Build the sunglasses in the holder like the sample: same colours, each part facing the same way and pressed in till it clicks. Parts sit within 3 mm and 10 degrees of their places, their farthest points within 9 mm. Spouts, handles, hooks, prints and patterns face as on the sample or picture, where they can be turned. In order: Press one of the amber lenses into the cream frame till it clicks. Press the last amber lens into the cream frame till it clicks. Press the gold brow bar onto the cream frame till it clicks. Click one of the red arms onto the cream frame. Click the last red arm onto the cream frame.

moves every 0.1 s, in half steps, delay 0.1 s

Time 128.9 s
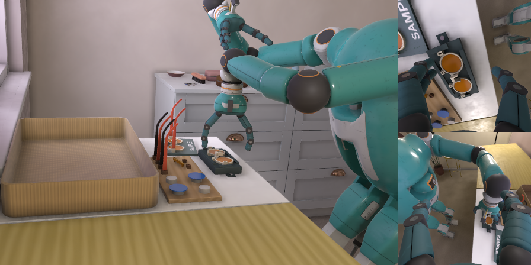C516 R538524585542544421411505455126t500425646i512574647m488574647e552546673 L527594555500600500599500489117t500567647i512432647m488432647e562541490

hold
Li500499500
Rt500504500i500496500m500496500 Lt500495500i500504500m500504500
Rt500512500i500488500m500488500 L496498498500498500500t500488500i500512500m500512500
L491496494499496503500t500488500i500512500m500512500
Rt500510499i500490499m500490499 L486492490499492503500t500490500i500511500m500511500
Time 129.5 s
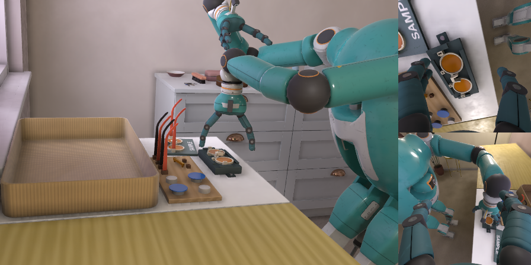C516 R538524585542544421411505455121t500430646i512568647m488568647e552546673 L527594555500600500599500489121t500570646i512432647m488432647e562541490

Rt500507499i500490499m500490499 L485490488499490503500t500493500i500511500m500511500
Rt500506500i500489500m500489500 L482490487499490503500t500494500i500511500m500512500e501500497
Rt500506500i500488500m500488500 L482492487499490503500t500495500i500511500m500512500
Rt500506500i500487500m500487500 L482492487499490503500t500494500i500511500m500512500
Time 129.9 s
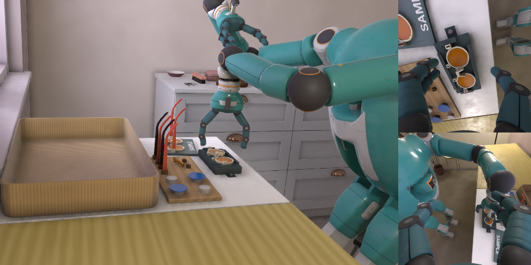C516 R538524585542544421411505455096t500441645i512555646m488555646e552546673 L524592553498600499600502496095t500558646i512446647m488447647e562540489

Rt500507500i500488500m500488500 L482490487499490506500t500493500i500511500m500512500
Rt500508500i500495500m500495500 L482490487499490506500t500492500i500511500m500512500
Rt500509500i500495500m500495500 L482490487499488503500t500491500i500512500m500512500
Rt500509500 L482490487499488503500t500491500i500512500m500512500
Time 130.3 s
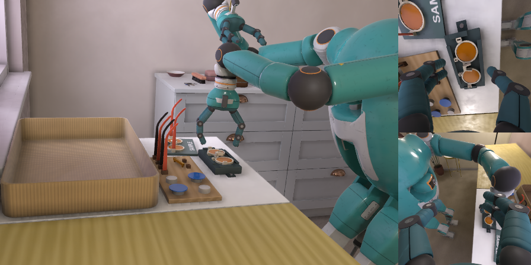C516 R538524585542544421411505455075t500449646i512542647m488542647e552546673 L520590550495600499600506504074t500551646i512459647m488461647e562539488

Rt500509500 L482492487498490504500t500491500i500512500m500512500
Rt500506500i500493500m500493500 L482492487498490504500t500491500i500512500m500512500
Rt500502500i500499500m500499500 L482494487499490503500t500489500i500513500m500513500
Rt500507499i500494499m500494499 L482498487500490504500t500488500i500512500m500506500
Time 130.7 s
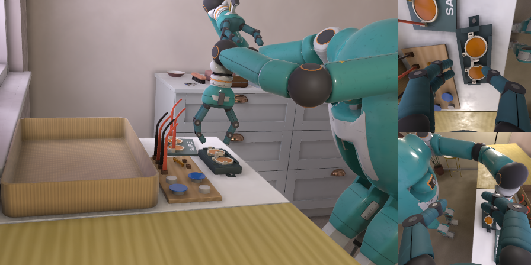C516 R538524585542544421411505455061t500459646i512538646m488538646e552546673 L516588547492600497599508512049t500540646i512473647m488475647e562537488

Rt500501500i500502500m500502500 L483502485499490506500t500487500i500506500m500506500
L483504485498490504500t500487499i500504499
L481506486499490503500t500492499m500502499
L482506487500490504500t500496499i500505499m500505499
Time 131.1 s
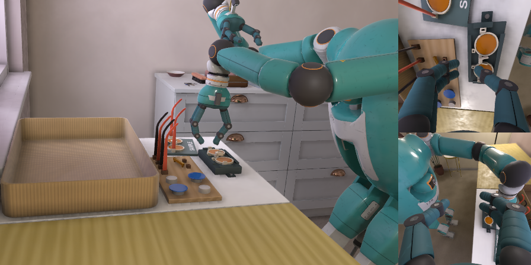C516 R538524585542544421411505455057t500462645i512536646m488536646e552546673 L512588544490599496597511520025t500525646i512483647m488483647e562537487

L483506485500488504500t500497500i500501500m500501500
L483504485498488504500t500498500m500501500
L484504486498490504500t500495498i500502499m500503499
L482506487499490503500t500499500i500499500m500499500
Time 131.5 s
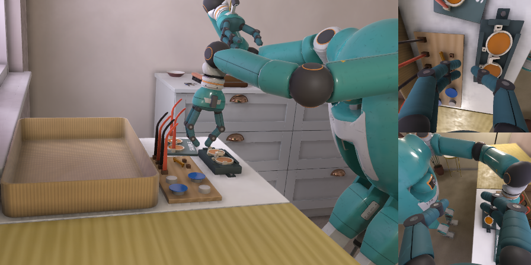C516 R538524585542544421411505455059t500461645i512538646m488538646e552546673 L508589541487599494595514528018t500520645i512485646m488485646e562537486

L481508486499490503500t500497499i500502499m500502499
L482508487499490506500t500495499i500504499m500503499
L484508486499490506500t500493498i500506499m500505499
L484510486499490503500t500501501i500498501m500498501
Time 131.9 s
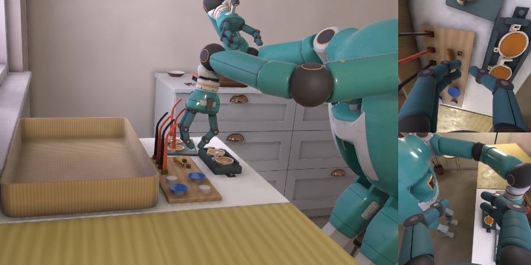C516 R538524585542544421411505455059t500461645i512538646m488538646e552546673 L503591538485599492592517536011t500515644i512488645m488488645e562537487

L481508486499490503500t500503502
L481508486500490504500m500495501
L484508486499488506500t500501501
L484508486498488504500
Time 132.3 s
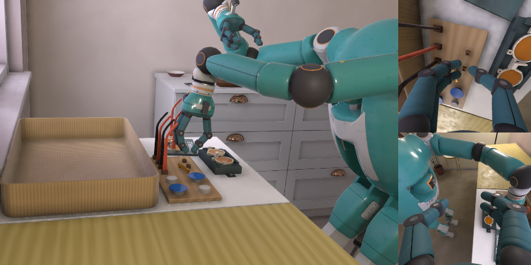C516 R538524585542544421411505455059t500461645i512538646m488538646e552546673 L500592535483598491589519542014t500517645i512486646m488486646e562537487

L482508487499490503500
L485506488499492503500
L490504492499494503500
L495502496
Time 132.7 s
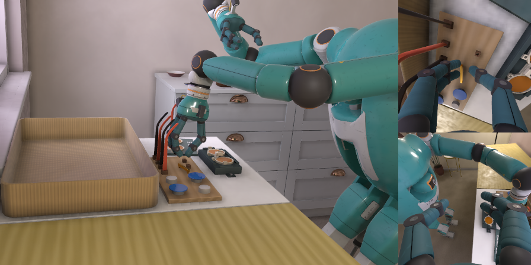C516 R538524585542544421411505455059t500461645i512538646m488538646e552546673 L496594532481598489585522549015t500517646i512485646m488484646e562538488

hold
hold
L507500493
L515498483
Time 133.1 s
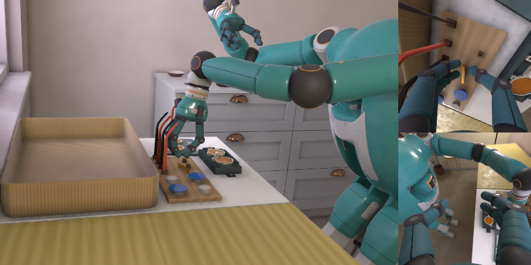C516 R538524585542544421411505455059t500461645i512538646m488538646e552546673 L496594531481597489584522550015t500517646i512485646m488484646e562538488

L517496468500498500500
L516494459
L510494463500498500500
L502494473e507504481
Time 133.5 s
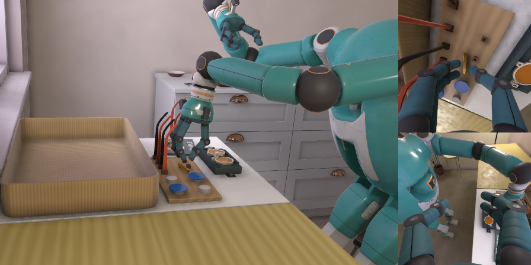C516 R538524585542544421411505455059t500461645i512538646m488538646e552546673 L499593524481597488583522551015t500517646i512485646m488484646e565538481

L497496485
hold
hold
hold
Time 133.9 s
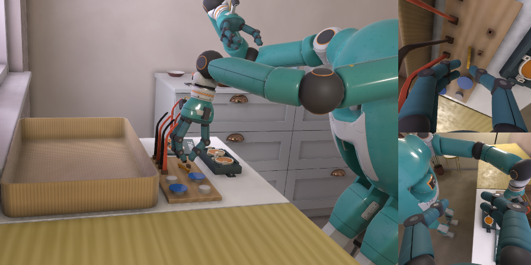C516 R538524585542544421411505455059t500461645i512538646m488538646e552547673 L499593521481597488583523551015t500517646i512485646m488484646e566538478

L501510502
L503522501
L503528501
L503526501
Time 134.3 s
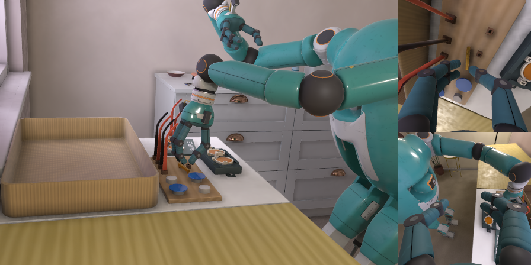C516 R538524585542544421411505455059t500461645i512538646m488538646e552547673 L499596521481597488583522551015t500517646i512485646m488484646e566539478

L501520502
L501514502
L500506500
hold
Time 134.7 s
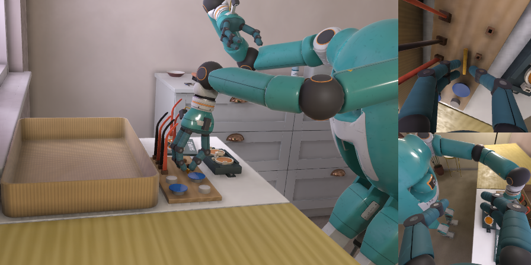C516 R538524585542544421411505455059t500461645i512538646m488538646e552547673 L500600522481597488583522551015t500517646i512485646m488484646e566542478

hold
Lt500495500i500504500m500505500
hold
Lt500494500i500504500
Lt500494500i500505500m500505500
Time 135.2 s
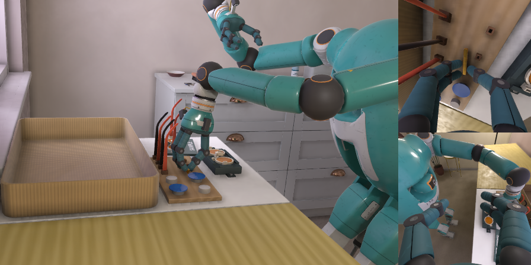C516 R538524585542544421411505455059t500461645i512538646m488538646e552547673 L500600522481597488583522551008t500513646i512488646m488488646e566542478

Lt500495500m500505500
Lt500499500i500502500m500505500
Lt500496498i500503499m500502499
Lt500492496i500506497m500505497
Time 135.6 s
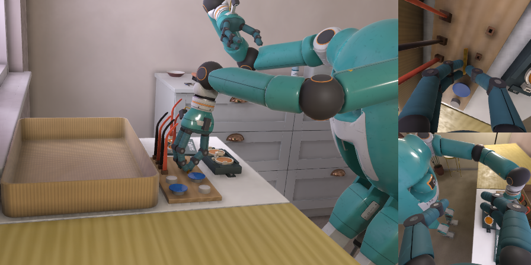C516 R538524585542544421411505455059t500461645i512538646m488538646e552547673 L500599522481597488583523551003t500510646i512490647m488490647e566542478

Lt500488494i500508496m500507496
hold
L500500500t500495498i500504499m500504499
L500496500t500498499
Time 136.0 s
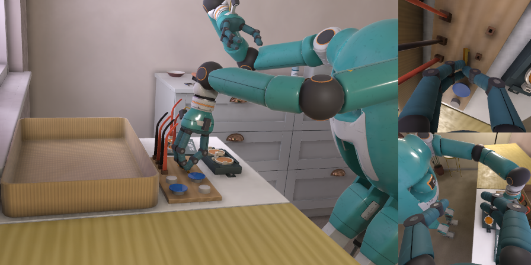C516 R538524585542544421411505455059t500461645i512538646m488538646e552547673 L500599522481597488583523551000t500504643i512493645m488493645e566542478

L500490500t500497499i500503499m500503499
L500482500500502500500t500495498i500504498m500504498
L505480508501504497500
L516480521502506496500t500493497i500505498m500504498
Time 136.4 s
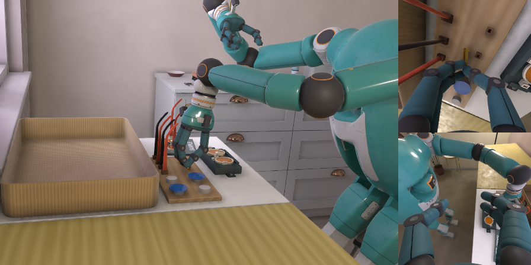C516 R538524585542544421411505455059t500461645i512538646m488538646e552547673 L500597522481598489584522550000t500504644i512494645m488494645e566541478

L527484538503512493500m500505498
L540490555505520490500
L549494566506524487500
L549496566505522485500
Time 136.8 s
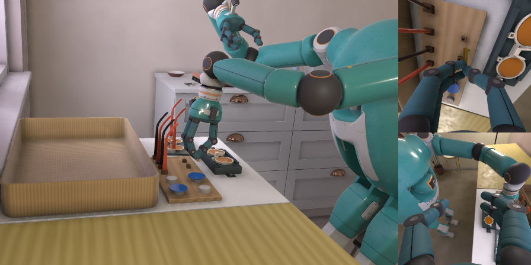C516 R538524585542544421411505455059t500461645i512538646m488538646e552547673 L507594532486599493590515541000t500504644i512494645m488494645e565539479

L543498556506518487500
L529498538503514491500
L516498521501508494500
hold
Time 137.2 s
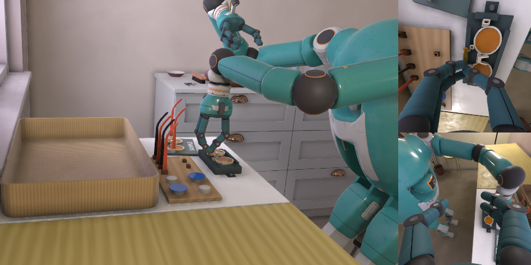C516 R538524585542544421411505455059t500461645i512538646m488538646e552547673 L515593542494600497595507529000t500504644i512495645m488495645e564540483

L501500502502500499500
hold
hold
L500500496500496500500
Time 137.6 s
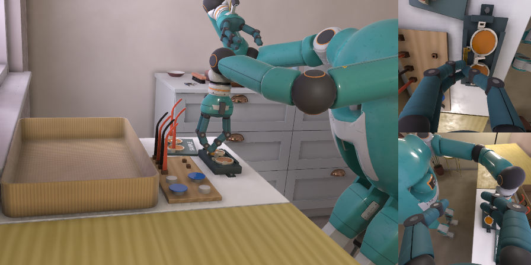C516 R538524585542544421411505455059t500461645i512538646m488538646e552547673 L516593543494600498596506529000t500504644i512495645m488495645e564540484

L500500493500490500500
L500500488500482500500
L498498482501476502500
L498498478501470502500
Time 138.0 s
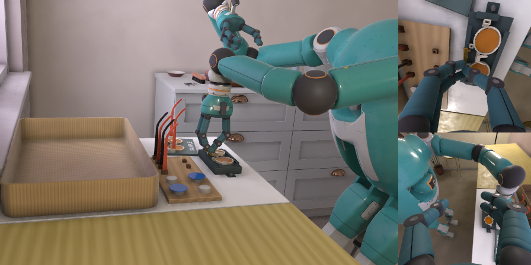C516 R538524585542544421411505455059t500461645i512538646m488538646e552547673 L516593541495600498592506538000t500504644i512495645m488495645e564540483

L499498477502464499500
L500496474502462499500e507510488
L498496475500464500500
L498498475500464500500
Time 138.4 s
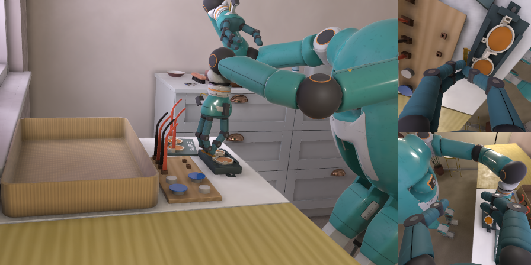C516 R538524585542544421411505455059t500461645i512538646m488538646e552546673 L515592535495600497579505561000t500504644i512495645m488495645e566541480

L500500474500462500500
L499500472500462500500
L499500472503464501500
L499500472503464501500
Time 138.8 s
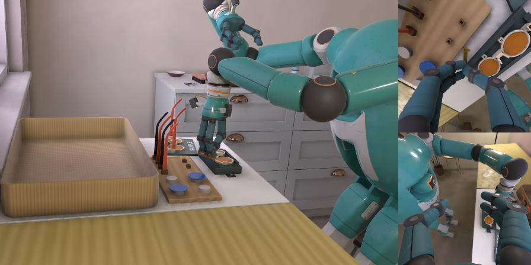C516 R538524585542544421411505455059t500461645i512538646m488538646e552547673 L515592529496600497558505581000t500504644i512495645m488495645e567542477

L499500472500464500500
L497500473500464500500
L497502473500462500500
L497502473502462499500
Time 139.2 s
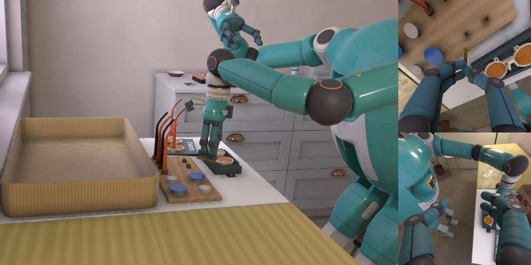C516 R538524585542544421411505455059t500461645i512538646m488538646e552547673 L515592523497600497534504594000t500504644i512495645m488495645e569543473

L499502472502464499500
L499502472500464500500
L499500472501464502500
L497500473501462502500
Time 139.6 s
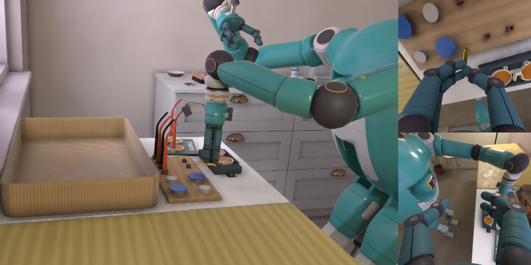C516 R538524585542544421411505455059t500461645i512538646m488538646e552547673 L514593517498600497506503600000t500504644i512495645m488495645e571544470

L497502473500462500500
L499502472502464499500
L499500472502464499500
L497500473500462500500
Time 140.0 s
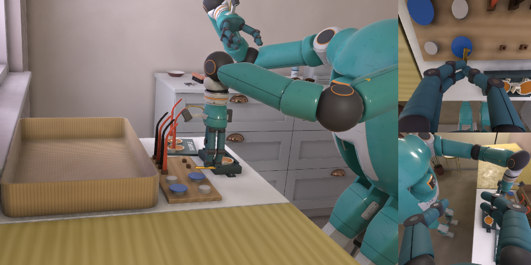C516 R538524585542544421411505455059t500461645i512538646m488538646e552547673 L514593510499600498474502597000t500504644i512495645m488495645e573545467

L495502474500462500500e507510493
L497502473500464500500
L497502473502464499500
L495500474503464501500
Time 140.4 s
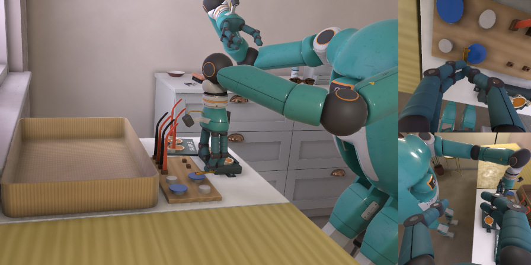C516 R538524585542544421411505455059t500461645i512538646m488538646e552547673 L513593505500600498451502587000t500504644i512495645m488495645e574546465

L497502473501464502500
L497502473500462500500
L497502476500464500500
L497502476500468500500
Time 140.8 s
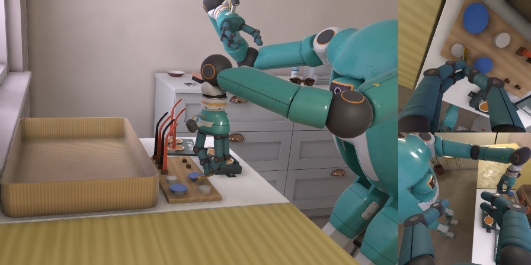C516 R538524585542544421411505455059t500461645i512538646m488538646e552547673 L512593500500600499428501569000t500504644i512495645m488495645e576546463

L498502478502472499500
L497502485502478499500
L499500491500486500500
hold
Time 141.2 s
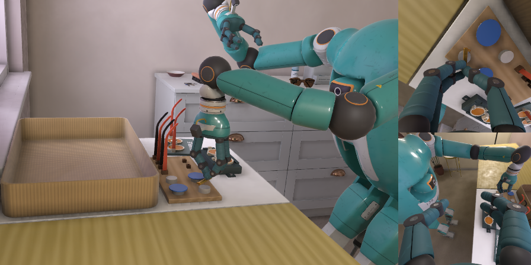C516 R538524585542544421411505455059t500461645i512538646m488538646e552547673 L512594496501600500416500554000t500504644i512495645m488495645e577547462

hold
hold
L500504500
L497508499
L497510499
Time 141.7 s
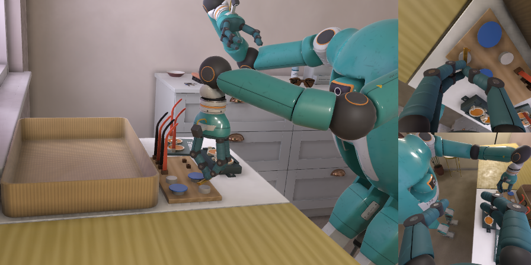C516 R538524585542544421411505455059t500461645i512538646m488538646e552547673 L512594495500600500415500553000t500504644i512495645m488495645e577547462

L499512498
L499510498
L499508498
hold
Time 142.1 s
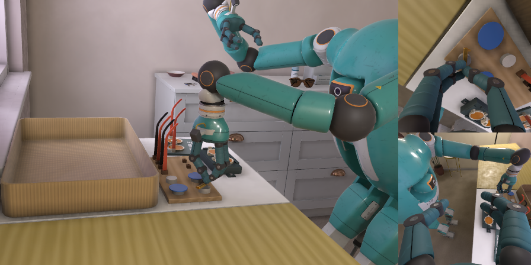C516 R538524585542544421411505455059t500461645i512538646m488538646e552547673 L511596495500600500416500554000t500504644i512495645m488495645e577548462

hold
hold
Lt500497498i500501499m500501499
Lt500513502i500487502m500487502
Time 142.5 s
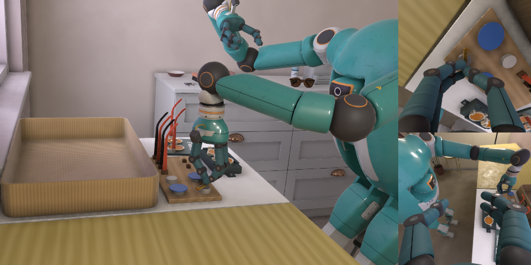C516 R538524585542544421411505455059t500461645i512538646m488538646e552547673 L511597495500600500416500554000t500503644i512495645m488495645e577548462

Lt500528502i500474502m500474502
Lt500534502i500468501m500468501
Lt500526500i500476500m500476500
hold
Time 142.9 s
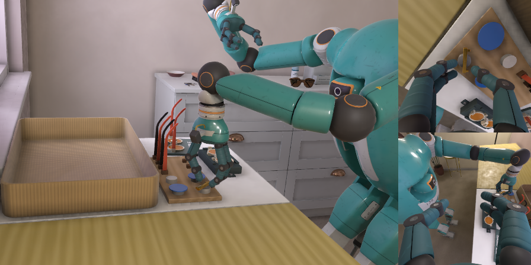C516 R538524585542544421411505455059t500461645i512538646m488538646e552547673 L511597495500600500416500554036t500526646i512474647m488474647e577548462

hold
hold
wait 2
L500496500
L500490500
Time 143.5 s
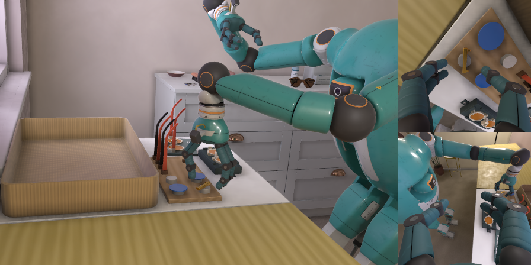C516 R538524585542544421411505455059t500461645i512538646m488538646e552547673 L511597495500600500416500554063t500540645i512461647m488461646e577548462

L500484500499502503500
L500476500499504506500
L502478499497510509500
L502488499495520515500
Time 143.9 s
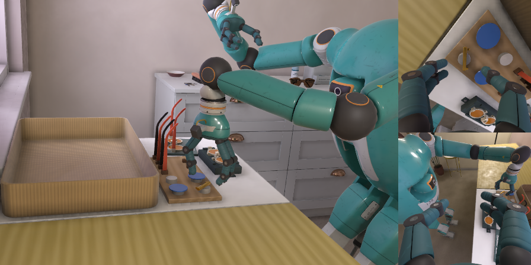C516 R538524585542544421411505455059t500461645i512538646m488538646e552547673 L511593495497600499417498556063t500540645i512461647m488461646e578546460

L502498499493528519500
L502500499492530521500
L501500497492528524500
L501500497492528524500
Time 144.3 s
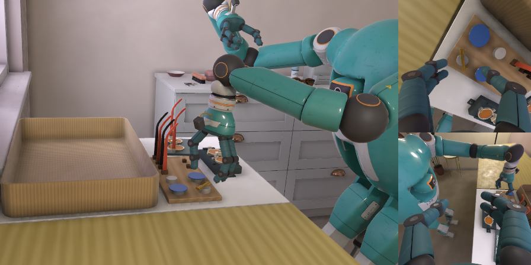C516 R538524585542544421411505455059t500461645i512538646m488538646e552547673 L511592495484599496429491570063t500540645i512461647m488461646e582546456

L501500497493528523500
L501500497492528521500e533510477
L501500497492530521500
L502500499493530523500
